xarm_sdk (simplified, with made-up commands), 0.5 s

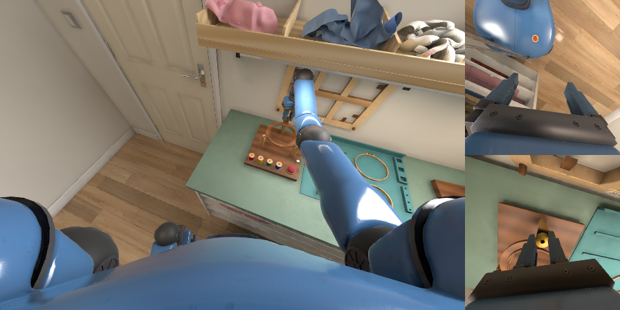R 729 -299 966, 0 0 -100, 5 -100 0, 25. L 161 212 772, 0 0 -100, 0 100 0, 94. Base. Camera 100 0 1560, 55 0 -84, 0 -100 0
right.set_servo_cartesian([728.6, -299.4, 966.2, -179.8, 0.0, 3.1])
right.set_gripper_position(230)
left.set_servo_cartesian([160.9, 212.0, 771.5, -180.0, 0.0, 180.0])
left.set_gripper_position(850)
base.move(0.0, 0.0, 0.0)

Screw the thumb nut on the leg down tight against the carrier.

right.set_servo_cartesian([728.7, -299.6, 965.9, -180.0, 0.1, 17.6])
right.set_gripper_position(349)
left.set_servo_cartesian([160.8, 211.9, 771.7, -180.0, 0.0, 180.0])
base.move(0.0, 0.1, 0.0)
